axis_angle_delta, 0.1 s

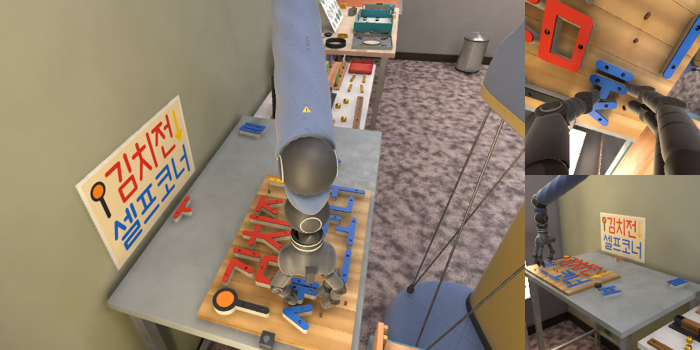R 625 229 47, -3 -1 -100, -100 -3 3, 44, tips 0 -32 177, 15 32 180, -15 38 178. Base. Camera 685 655 724, 4 -78 -62, -100 0 -5

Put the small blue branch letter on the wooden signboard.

position: 0.0 0.0 -0.5; rotation: 0.19 -0.94 -0.30 0.1; gripper: 2.9; thumb: 0.0 0.5 -0.1; index: 0.0 -0.7 -0.2; middle: 0.0 -0.1 0.0
base: 0.0 0.0 0.0
